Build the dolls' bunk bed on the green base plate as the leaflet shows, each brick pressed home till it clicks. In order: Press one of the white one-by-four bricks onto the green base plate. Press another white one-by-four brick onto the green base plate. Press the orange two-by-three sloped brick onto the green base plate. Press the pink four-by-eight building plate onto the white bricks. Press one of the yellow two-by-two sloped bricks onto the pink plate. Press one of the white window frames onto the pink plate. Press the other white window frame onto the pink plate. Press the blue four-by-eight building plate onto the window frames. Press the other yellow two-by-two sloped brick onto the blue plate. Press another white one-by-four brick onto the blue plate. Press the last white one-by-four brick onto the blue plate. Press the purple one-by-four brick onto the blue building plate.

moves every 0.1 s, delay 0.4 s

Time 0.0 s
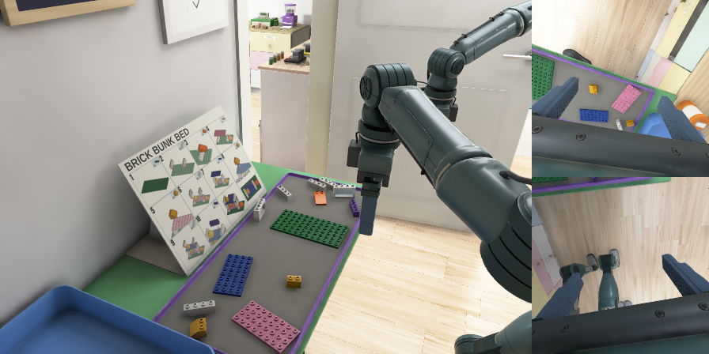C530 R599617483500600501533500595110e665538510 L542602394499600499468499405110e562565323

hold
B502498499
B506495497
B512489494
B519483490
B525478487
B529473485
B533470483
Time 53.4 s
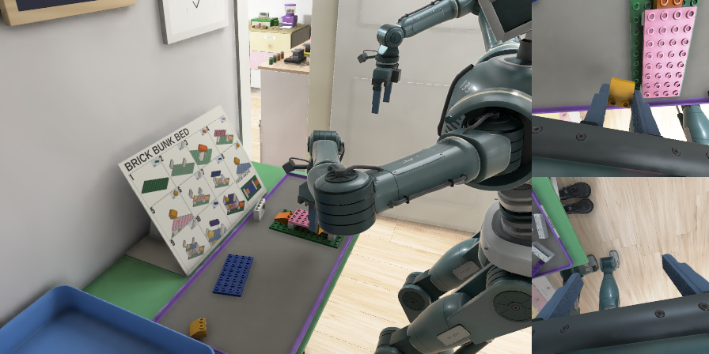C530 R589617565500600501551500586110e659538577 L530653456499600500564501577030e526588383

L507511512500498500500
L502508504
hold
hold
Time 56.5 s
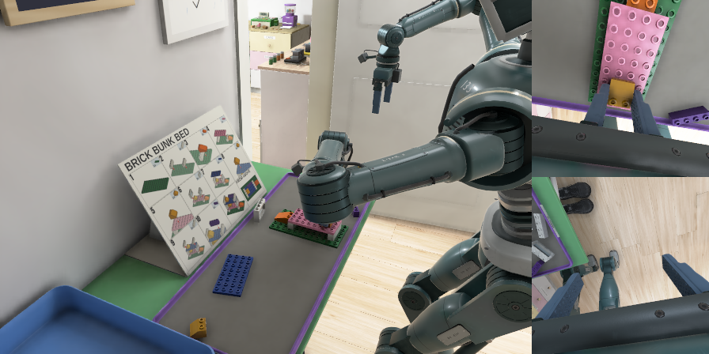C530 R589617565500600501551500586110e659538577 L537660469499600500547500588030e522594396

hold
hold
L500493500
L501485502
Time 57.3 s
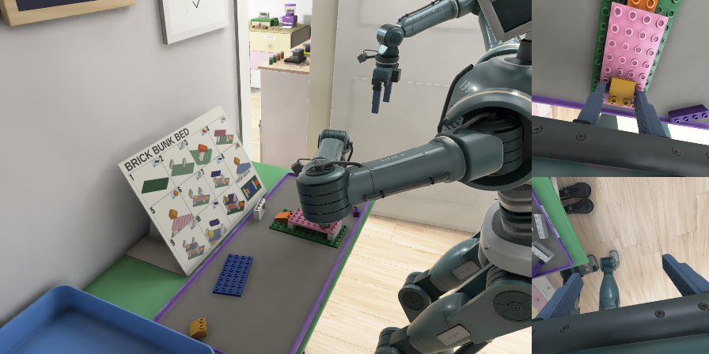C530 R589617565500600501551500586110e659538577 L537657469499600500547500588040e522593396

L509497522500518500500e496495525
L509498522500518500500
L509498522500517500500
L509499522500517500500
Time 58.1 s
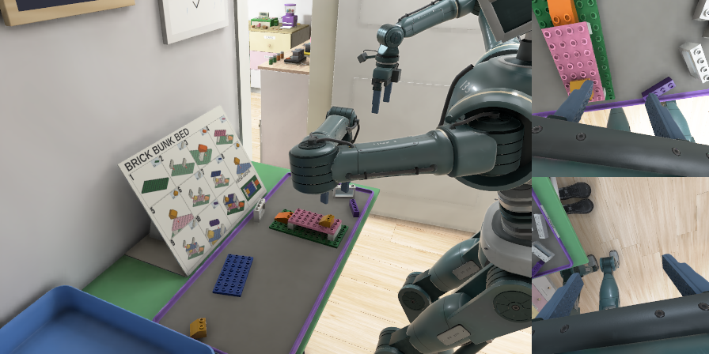C530 R589617565500600501551500586110e659538577 L544651486499600500579501561073e520590416

L509501522500518500500
L509502522500518500500
L509503522501518500500
L509504522501517500500
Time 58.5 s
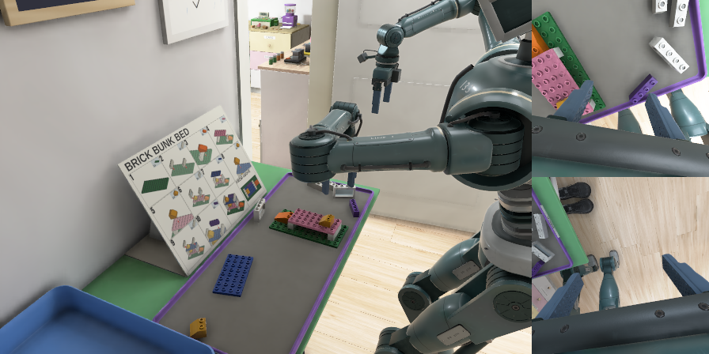C530 R589617565500600501551500586110e659538577 L548651496500600500593500537073e521591426

L510505523500516500500
L510507524500513500500
L508509520500508500500
L505510513
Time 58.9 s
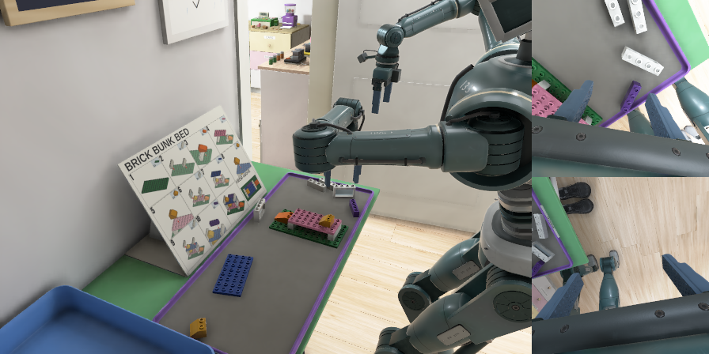C530 R589617565500600501551499586110e659538577 L552652505500600500599500512073e523591436

L503507506
L501502502
hold
hold
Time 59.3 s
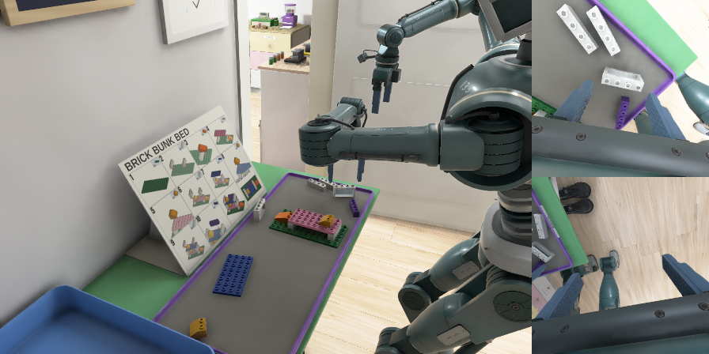C530 R589617565500600501551500586110e659538577 L555656513500600500600500498073e527593444

hold
L499508499
L499517498501501500500
L499522498
L500520499
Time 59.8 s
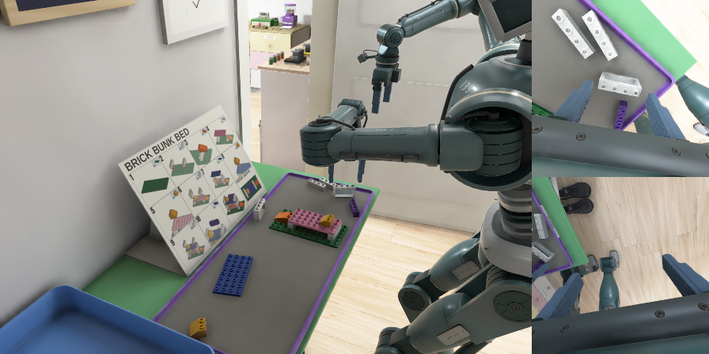C530 R589617565500600501551500586110e659538577 L556656514500600500600500499073e527594445

L500512501
L501504500
hold
L500500500500500500479
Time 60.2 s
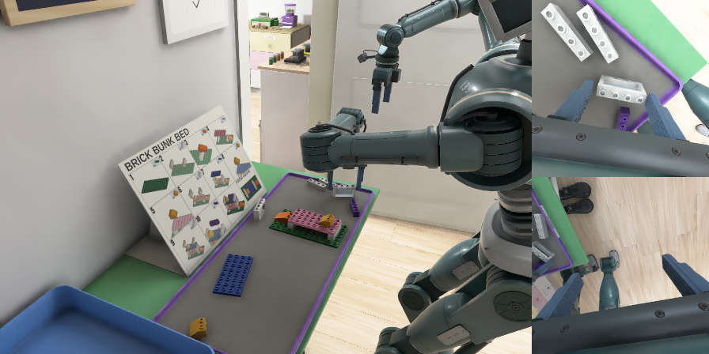C530 R589617565500600501551500586110e659538577 L555664513500600501600500498073e527598444

hold
L500500500
hold
hold
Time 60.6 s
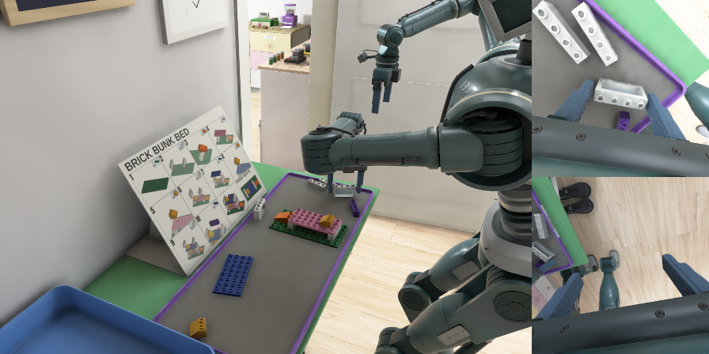C530 R589617565500600501551500586110e659538577 L555665514500600501600500498072e527598444

hold
L499492499500501500500
L499484498500503500500
L499481494500509500500
L498483490500515500500
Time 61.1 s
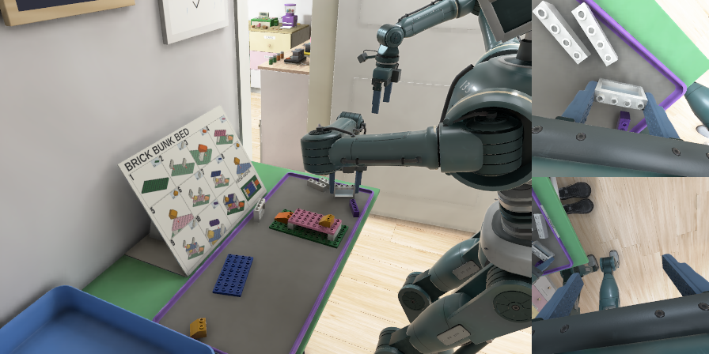C530 R589617565500600501551500586110e659538577 L555665514500600501600500498062e527598444

L497486488500518500500
L497489488500519500500
L497491488500519500500
L497493487500519499500
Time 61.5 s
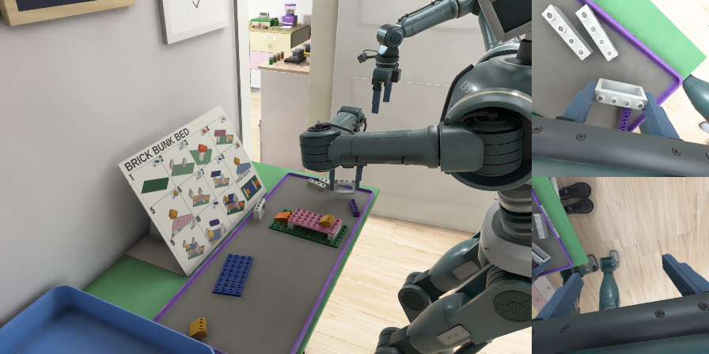C530 R589617565500600501551500586110e659538577 L555659512500600501599500489062e526594442

L497494487500518499500
L497494488500518500500
L497494487500519500500
L497495487500519500500
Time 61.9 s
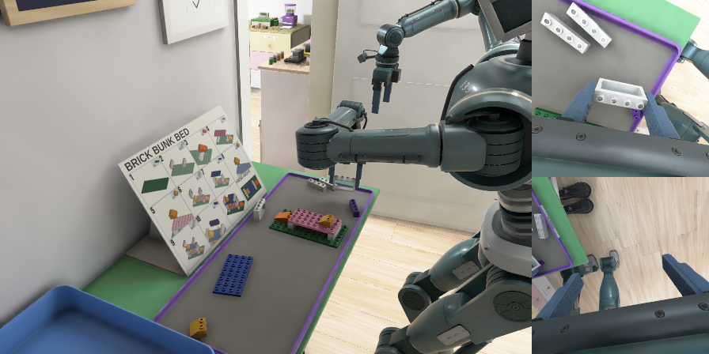C530 R589617565500600501551500586110e659538577 L554654506500600501592500461062e523591436

L497496486500518500500
L497496486499518500500
L497496486499519500500
L496496486500519500500
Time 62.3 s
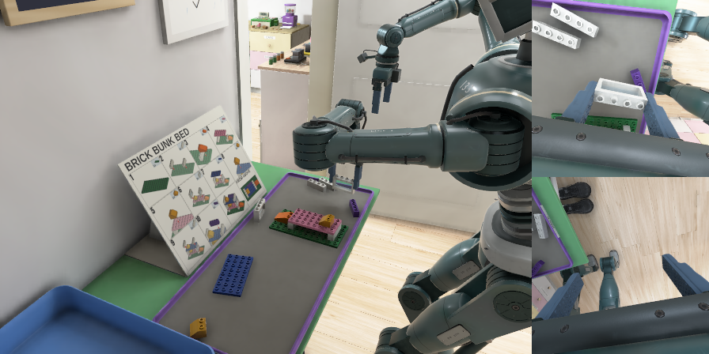C530 R589617565500600501551500586110e659538577 L552652501501600501578499437062e521589431

L496497486500518500500
L497497486500518499500
L497498486500519499500
L497498486500519500500e498492486
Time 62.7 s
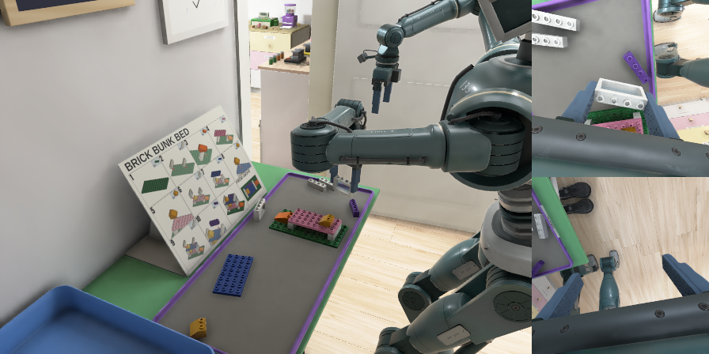C530 R589617565500600501551500586110e659538577 L551650495501600499558499418062e520587426

L497498486500518500500e499493488
L496497486500518500500
L496498486500519500500
L496499486500519500500
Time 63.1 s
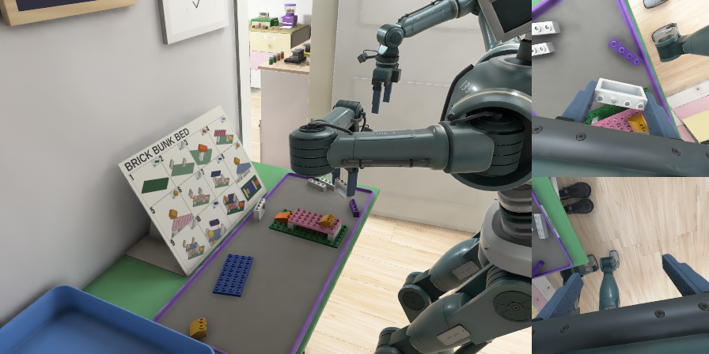C530 R589617565500600501551500586110e659538577 L549649489502600499533499406062e519585420

L497499486499519500500
L497499486499518500500
L497499486500518500500
L496500485500519500500
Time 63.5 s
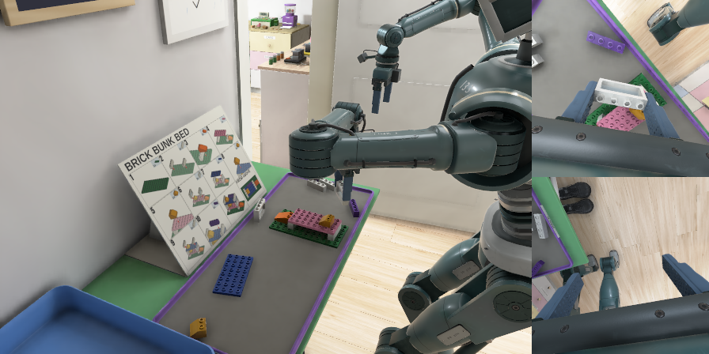C530 R589617565500600501551500586110e659538577 L548648483502600499506499400062e519584413

L496500484500519500500
L495501482500517500500
L495505478500513500500
L494510476500509500500
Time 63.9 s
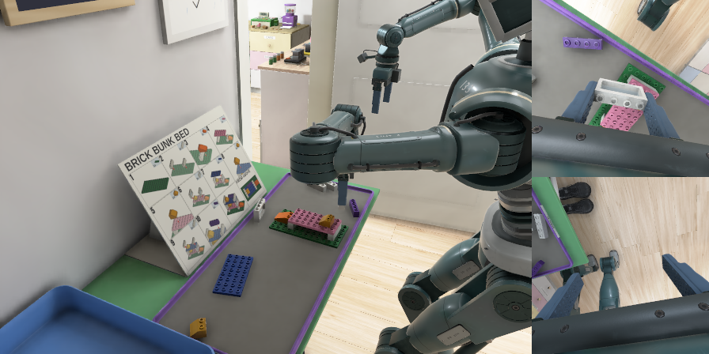C530 R589617565500600501551500586110e659538577 L546648477501600498478498402062e519583407

L496514484
L499516494
L500511500
L500504501
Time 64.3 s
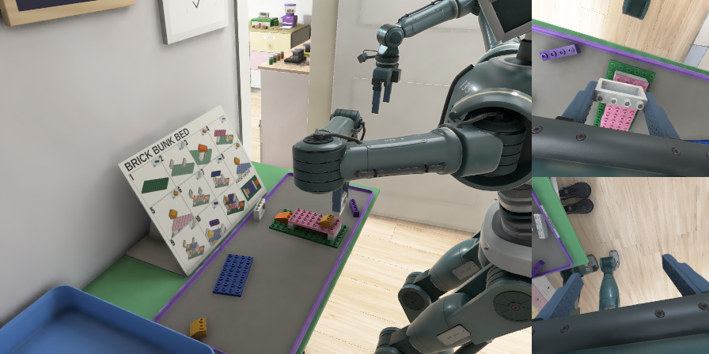C530 R589617565500600501551500586110e659538577 L544649468501600498456498410062e521584397

hold
hold
L498502501500501500500
L496503502
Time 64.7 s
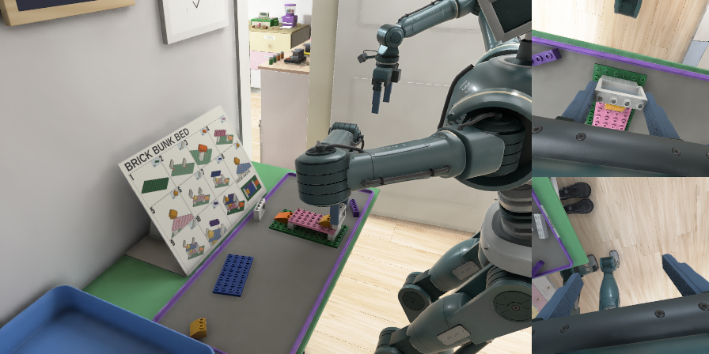C530 R589617565500600501551500586110e659538577 L543654466501600498455498411062e521586396

L496503502500501500500
L497502501
hold
hold
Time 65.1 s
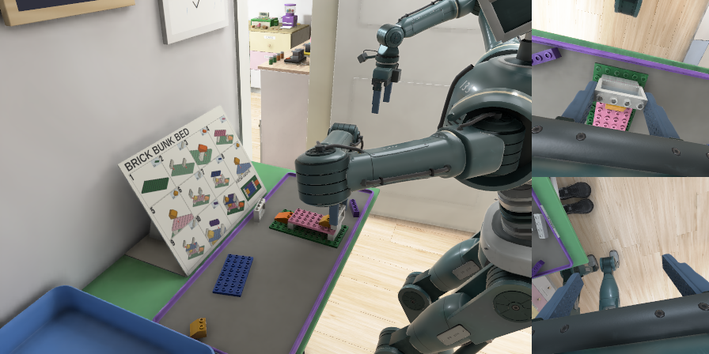C530 R589617565500600501551500586110e659538577 L543655466501600498454498411062e521586396

hold
L500502500
L500504500
hold
hold
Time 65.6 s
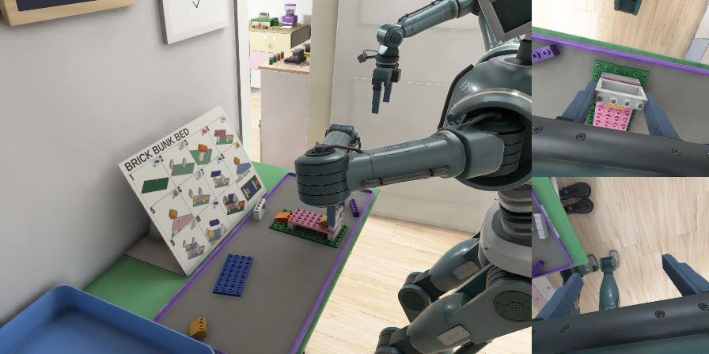C530 R589617565500600501551500586110e659538577 L542655466501600498453498412062e521587396

L499500500
L499499501
hold
hold
hold
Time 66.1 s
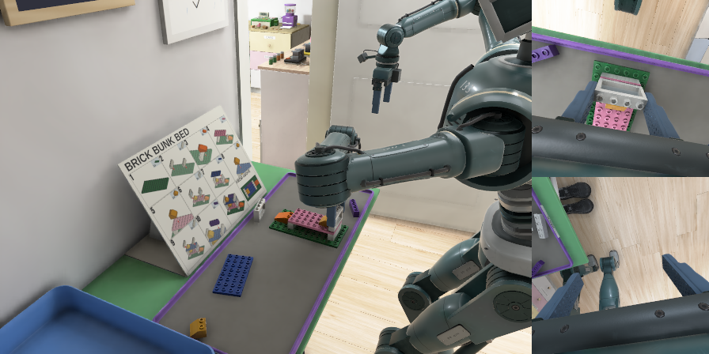C530 R589617565500600501551500586110e659538577 L542656466501600498453498412062e521587396

L500500500
L500501500
hold
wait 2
L501504500
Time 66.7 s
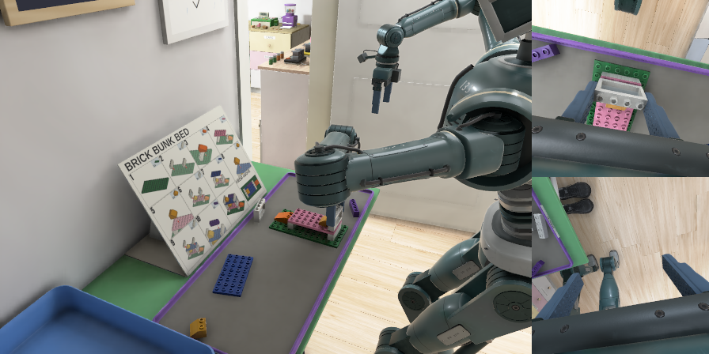C530 R589617565500600501551500586110e659538577 L542656467501600498453498412062e521587397

L501507500e500501503
L500510499e500501502
L500512499
L500510499
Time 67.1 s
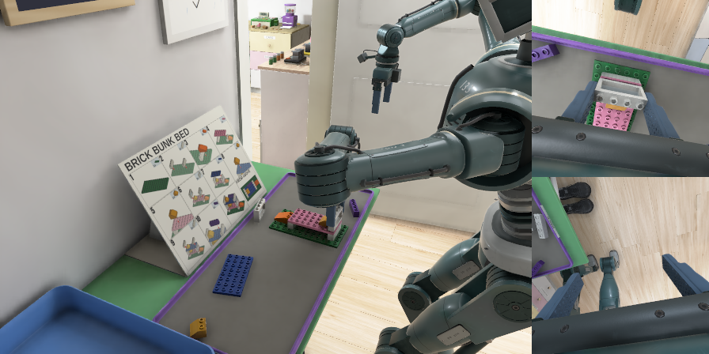C530 R589617565500600501551500586110e659538577 L542656467500600498453498412062e521587397

hold
hold
L500505499
L500501499499500499510
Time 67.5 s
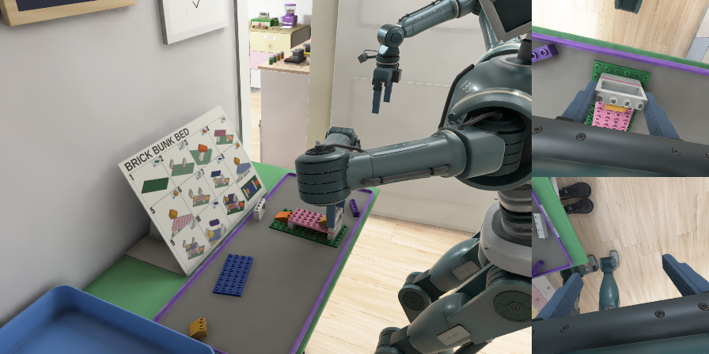C530 R589617565500600501551500586110e659538577 L542657467500600498453498412062e521587397

L500500499499500499509
L500499499500500500500
L501499500
hold
hold
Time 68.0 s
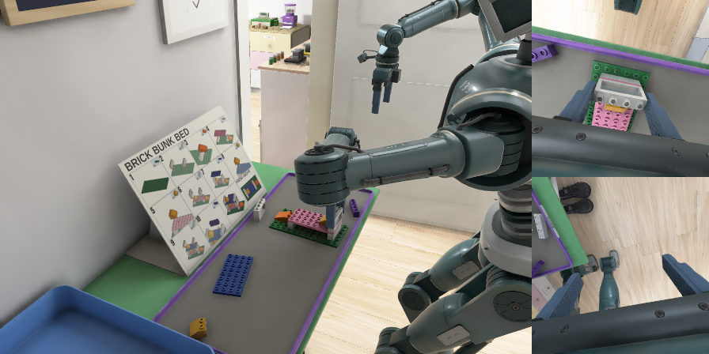C530 R589617565500600501551500586110e659538577 L541657466501600497453498412071e521587397

hold
L500493500
L499486500
L494479503
L487477506500499500500
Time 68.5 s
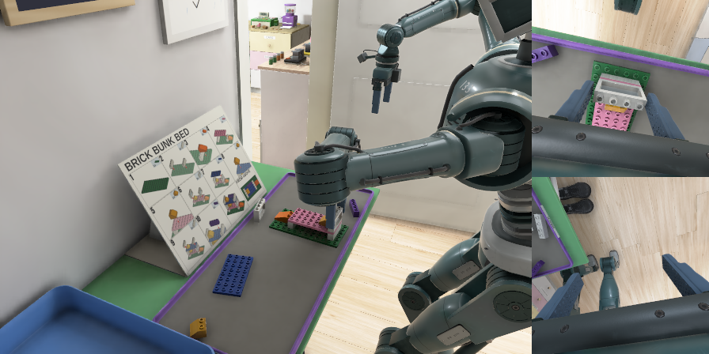C530 R589617565500600501551500586110e659538577 L542657466500600498453498412071e521587397

L474483512500497500500
L462491518500495500500
L456498521500494500500
L453500522501494500500
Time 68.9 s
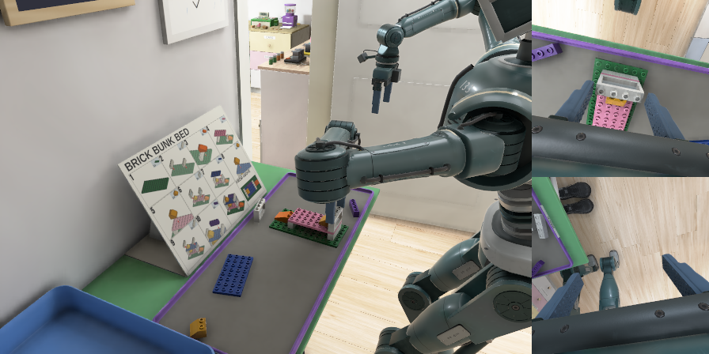C530 R589617565500600501551500586110e659538577 L540650467500600498453498412071e521583397

L453503521501493501500
L453505521501493501500e497499524
L455508521501494501500e498502526
L456509520501494501500e499506527
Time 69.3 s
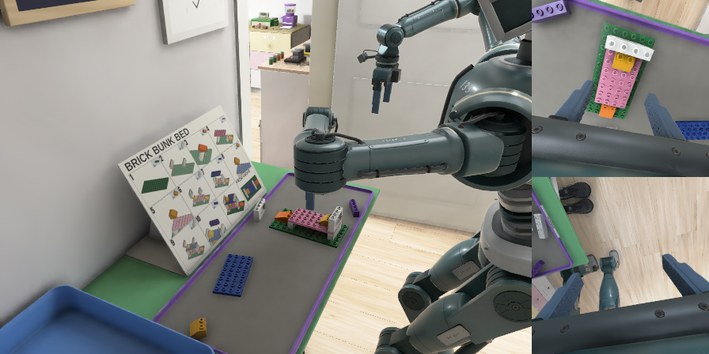C530 R589617565500600501551500586110e659538577 L524647475501600498460498408071e520582403

L463512517501495501500
L470515514501497501500
L480515510
L488513505
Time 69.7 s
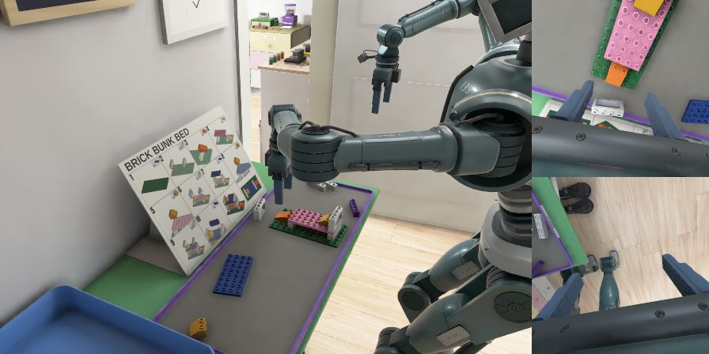C530 R589616565500600501551500586110e659538577 L505649484501600499469499405071e519584413

L495508502
hold
hold
L500500500500499500500
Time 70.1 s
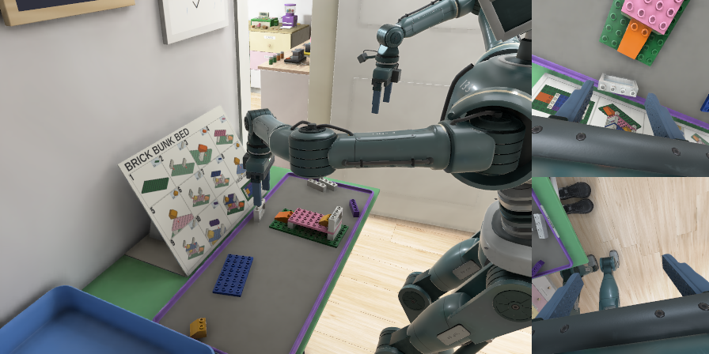C530 R589617565500600501551500586110e659538577 L493654490501600500473500404071e520587421

hold
L500502500
L500509500
L500517500
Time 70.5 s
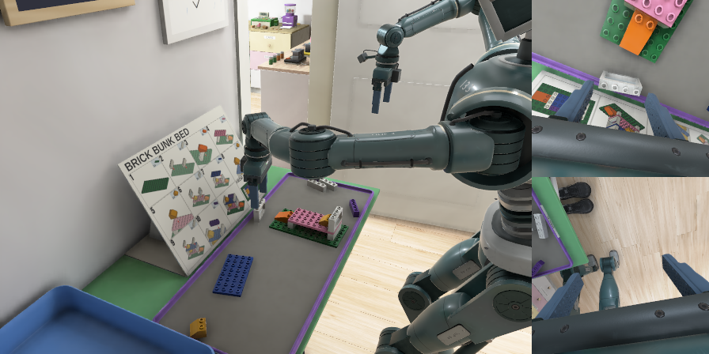C530 R589617565500600501551500586110e659538577 L493656490500600500473500404071e520588421

L500520500
L500520500
L500512500
hold
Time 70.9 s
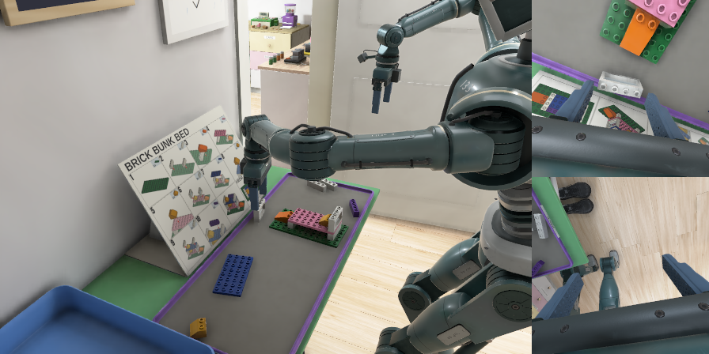C530 R589617565500600501551500586110e659538577 L492659490501600500473500404071e520589422

hold
L500500500500500500481
hold
hold
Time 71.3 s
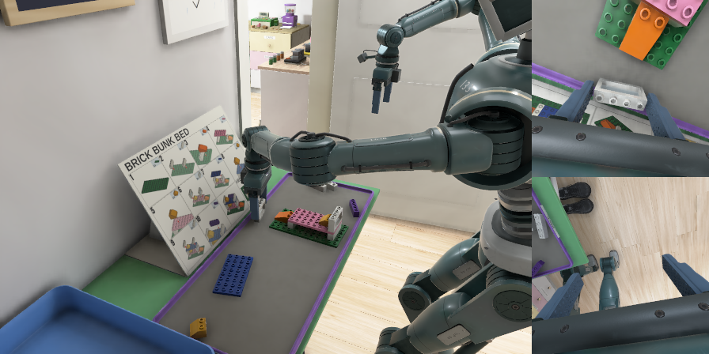C530 R589617565500600501551500586110e659538577 L492665490501600500473500404071e520592423

hold
hold
hold
L500492500
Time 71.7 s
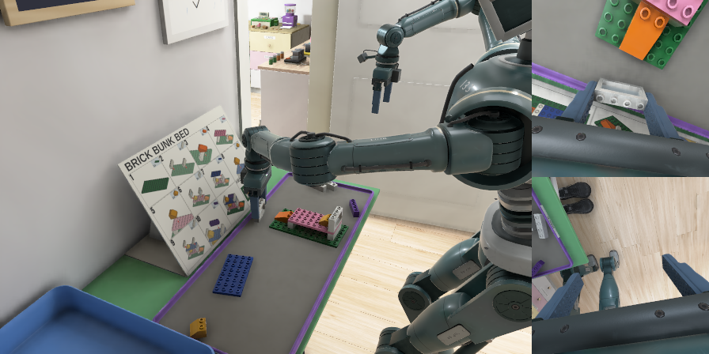C530 R589617565500600501551500586110e659538577 L492665490501600500473500404062e520592423

L502483499
L510476496500503500500
L520474492500507500500
L532476487500510500500
L541482484500512499500
L542491483500511499500
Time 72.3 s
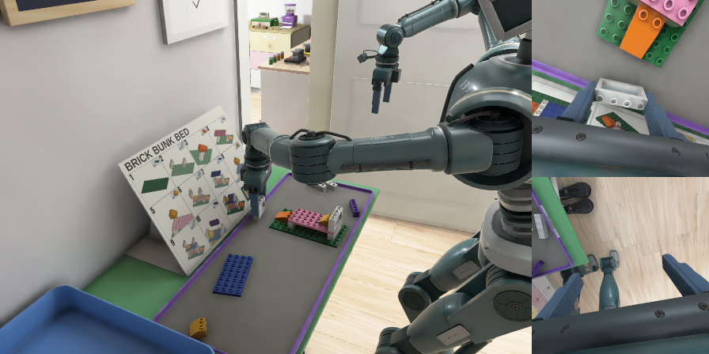C530 R589617565500600501551500586110e659538577 L493660490500600500473500404062e520589420

L536498485500508499500
L525506490499505499500
L514511495
L506509498
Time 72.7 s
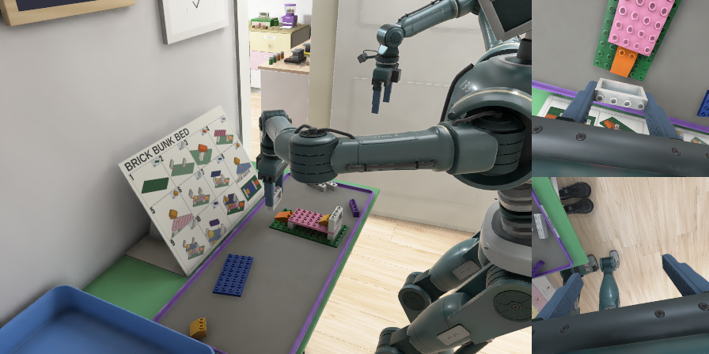C530 R589617565500600501551500586110e659538577 L508651484500600500459500409062e519585409

hold
hold
hold
L500503500
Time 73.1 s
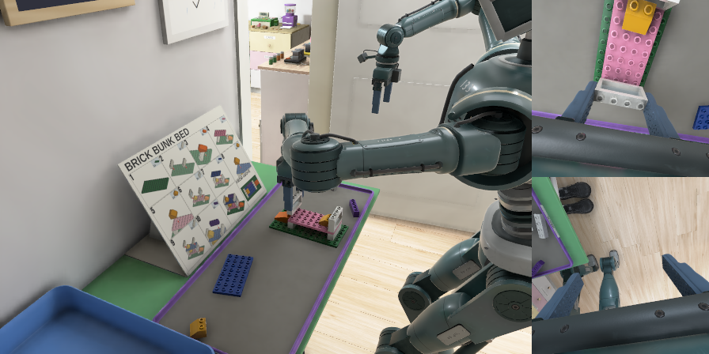C530 R589617565500600501551500586110e659538577 L517654480501600499453500412062e519586406

L499505500
hold
L500501500
hold
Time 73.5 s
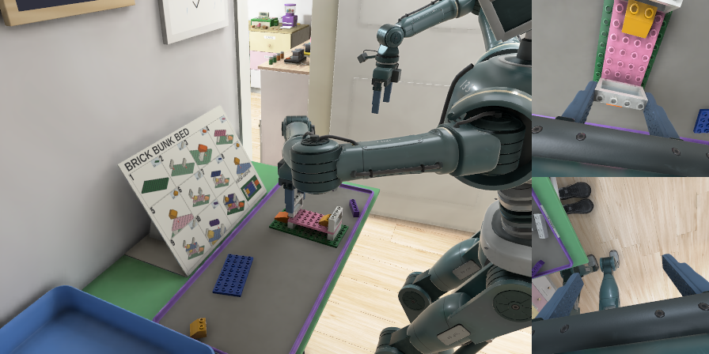C530 R589617565500600501551500586110e659538577 L517655480501600499453500412062e520586406

hold
L500502500
L500503500e500499500
Le500498500
L500501500
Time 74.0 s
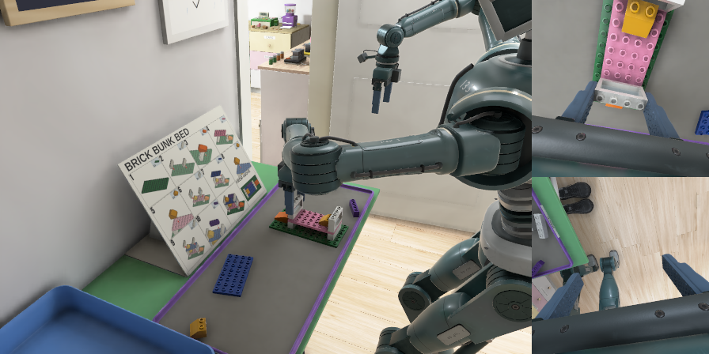C530 R589617565500600501551500586110e659538577 L517656480501600499453500412062e520587406

hold
hold
L500505500
L500508500
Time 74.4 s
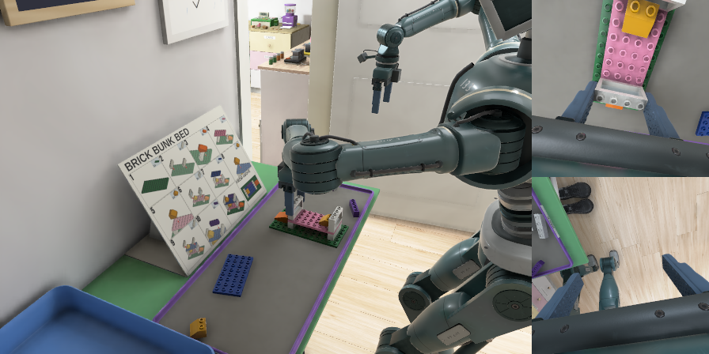C530 R589617565500600501551500586110e659537577 L517656480501600500453500412062e520586406

L500511500
L500514500
L500512500
hold
hold
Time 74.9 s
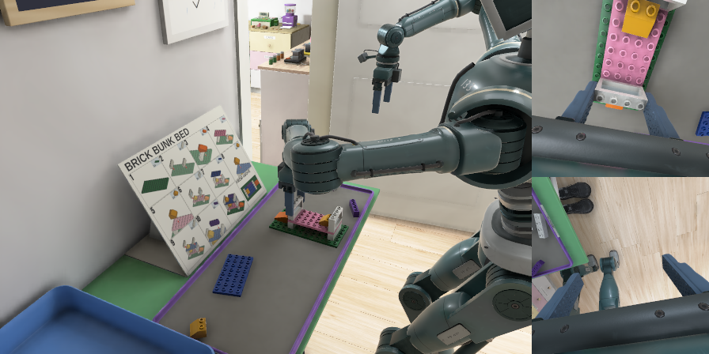C530 R589617565500600501551500586110e659537577 L517657480501600499453500412062e520587407

L500507500
L500502500500500500510
L500501500500500500509
hold
L500499500
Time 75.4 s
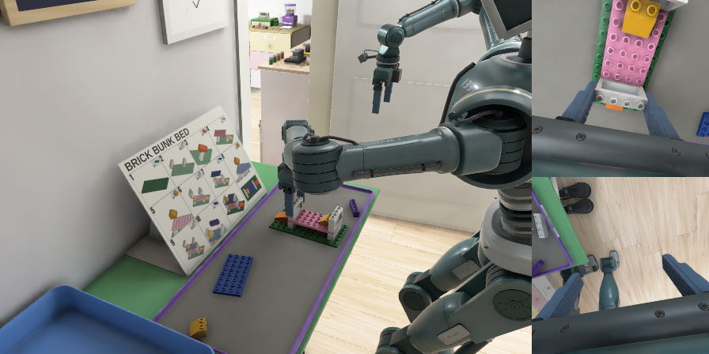C530 R589617565500600501551500586110e659537577 L517657480501600499453500412062e520587407

hold
hold
L500492500
L499483499
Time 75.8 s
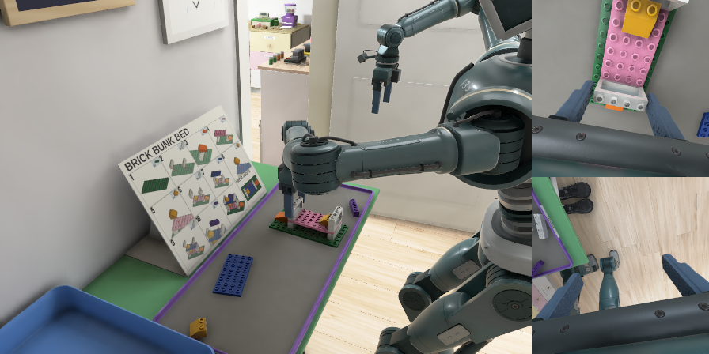C530 R589617565500600501551500586110e659537577 L517657480501600499453500412071e520587407

L495478494500498500500
L491478488500495500500
L487485484500489500500
L486493482500484500500
L486498482500481500500
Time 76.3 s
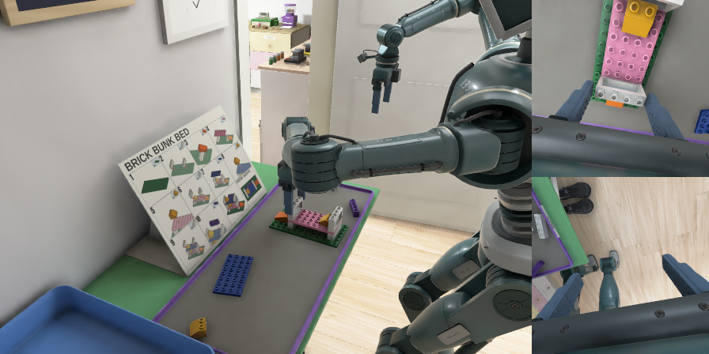C530 R589617565500600501551500586110e659537577 L516653480501600499453500412071e520584405

L487499483500481500500
L488500484500481500500
L488501485500481500500
L488502485500481500500
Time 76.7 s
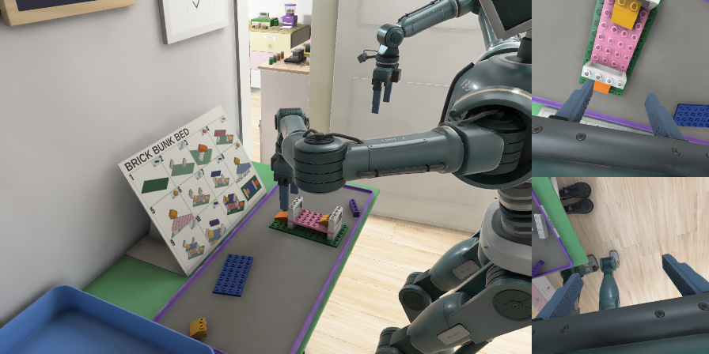C530 R589617565500600501551500586110e659537577 L511647473501600500470500405071e521583398

L488502485499481500500e503497489
L488501484499481500500
L488501485500481500500
L488502484500481500500
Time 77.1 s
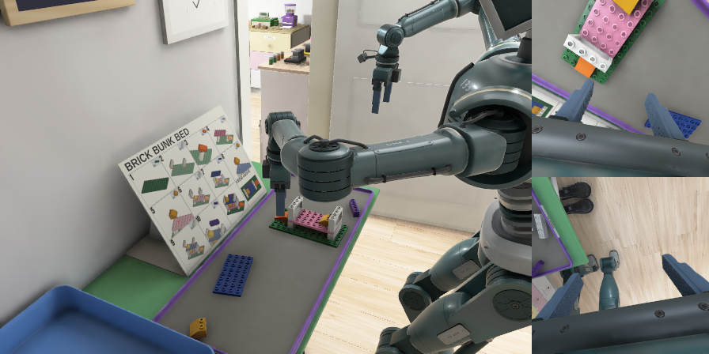C530 R589617565500600501551500586110e659537577 L506647466501600500499500400071e522583392

L488503484500481500500
L488502485500481500500
L488503485500481500500
L488503485500481500500
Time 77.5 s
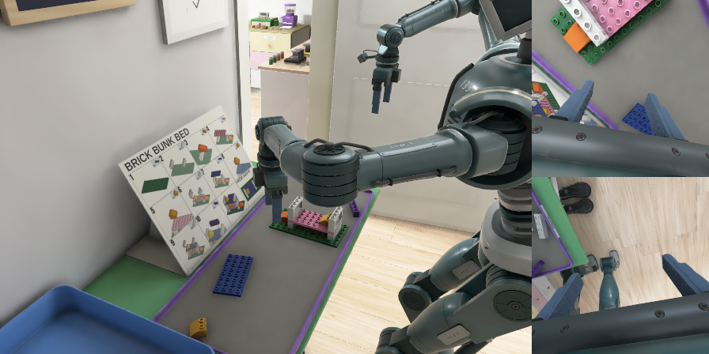C530 R589617565500600501551500586110e659538577 L500648459501600500527500404071e523582388

L489503485500482500500
L489503485499481500500
L488504484499481500500
L488505485500481500500
